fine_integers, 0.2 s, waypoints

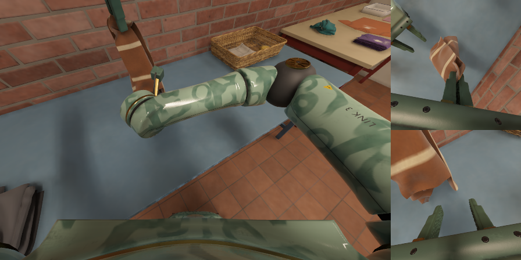R 492 113 173, 78 9 -62, 12 -99 1, 51. L 562 186 377, 21 13 -97, 67 70 24, 3. Base. Head 0 56. Camera 164 0 498, 56 0 -83, 0 -100 0
49226,11292,17321,-27854,-1726,-13420,5055,56177,18612,37729,11176,27645,3064,274,0,0,0,15,9776

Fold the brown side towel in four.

51344,11727,17712,-27570,-1323,-14180,5055,56140,18628,37765,9995,27953,2986,0,4,-5,0,17,9773
